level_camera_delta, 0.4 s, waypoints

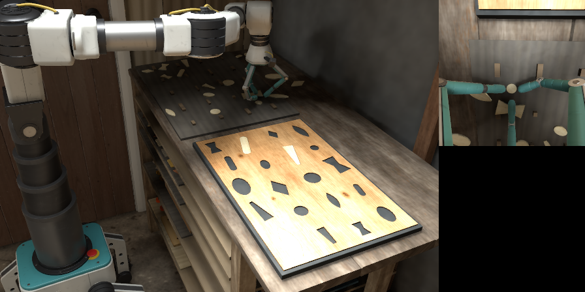R 130 702 1312, 3 100 -1, -99 3 11, 29, tips 0 -21 167, 18 10 167, -18 10 167. Base. Camera 716, 0 56 83, 100 0 0

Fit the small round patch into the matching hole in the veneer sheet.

R501527502500500500501t500500500i500500500m500500500 B500500500
